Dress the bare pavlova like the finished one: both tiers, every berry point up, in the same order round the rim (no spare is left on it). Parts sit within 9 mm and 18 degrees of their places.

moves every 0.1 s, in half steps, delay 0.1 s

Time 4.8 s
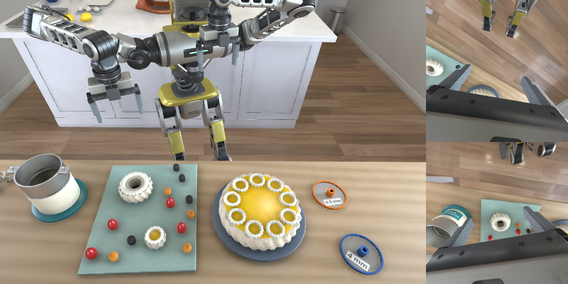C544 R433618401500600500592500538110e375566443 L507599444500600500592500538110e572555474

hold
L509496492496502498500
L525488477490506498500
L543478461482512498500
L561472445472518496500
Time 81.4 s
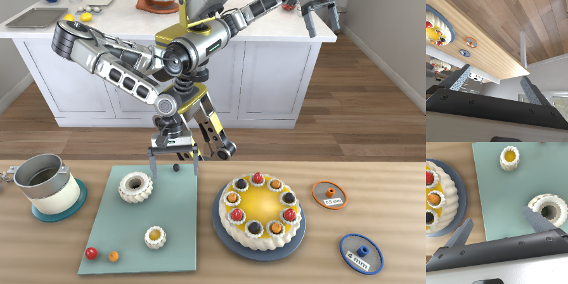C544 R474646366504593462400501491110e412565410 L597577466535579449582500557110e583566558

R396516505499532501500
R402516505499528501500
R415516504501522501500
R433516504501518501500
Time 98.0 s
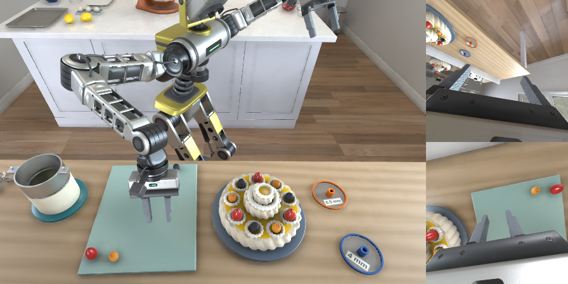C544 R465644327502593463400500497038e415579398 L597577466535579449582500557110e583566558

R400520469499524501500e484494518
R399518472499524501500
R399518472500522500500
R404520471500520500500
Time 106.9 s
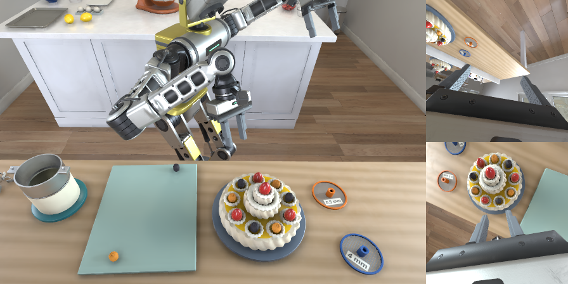C544 R520617374523593470420500440038e447603379 L597577466535579449582500557110e583566558

hold
hold
hold
hold
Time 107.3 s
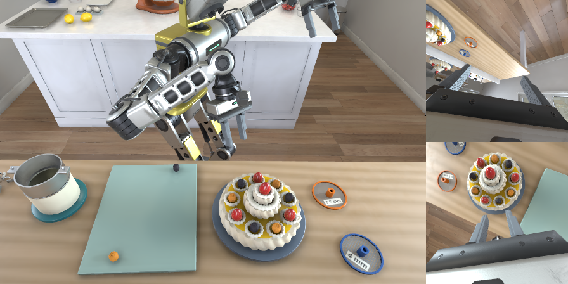C544 R520617374523593470420500440038e447603379 L597577466535579449582500557110e583566558

done
